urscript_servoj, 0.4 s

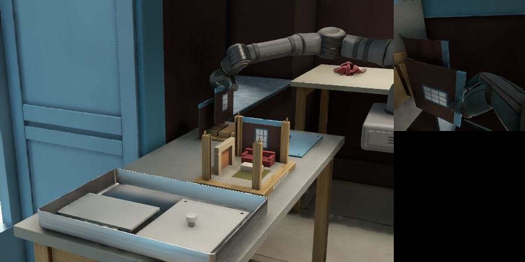R joints 18 81 77 64 -133 88 36, 659 9 168, -5 -73 -68, 100 -7 0, 1, tips 13 31 104, 17 45 105, 4 45 106. Torso joints 560. Base. Camera 38 1675 538, 38 -88 -28, -92 -40 0
servoj([0.3105, 1.4092, 1.3478, 1.1118, -2.3203, 1.5305, 0.6370])
rq_move(250)
set_thumb([0.013, 0.031, 0.104])
set_index([0.017, 0.045, 0.105])
set_middle([0.004, 0.045, 0.106])
set_torso([0.560])
set_base([0.000, 0.000, 0.0000])

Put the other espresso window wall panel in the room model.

servoj([0.3071, 1.3725, 1.3630, 1.1025, -2.2941, 1.5455, 0.6053])
rq_move(255)
set_thumb([0.014, 0.042, 0.100])
set_index([0.018, 0.039, 0.103])
set_middle([0.004, 0.041, 0.104])
